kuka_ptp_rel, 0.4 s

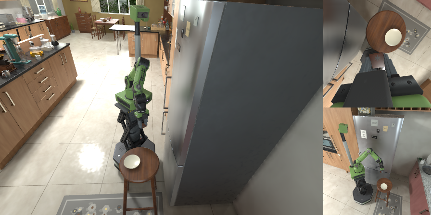R joints 12 40 -36 104 -31 31 -13, 397 -215 1093, 13 -2 -99, -14 -99 0, 39. Torso joints 370. Camera 1018 -785 1875, -51 63 -59, 75 66 6

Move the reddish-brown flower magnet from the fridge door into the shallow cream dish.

PTP_REL {A1 7.72, A2 15.40, A3 4.82, A4 -12.49, A5 -0.14, A6 -1.20, A7 5.76}
GRIP(29.3)
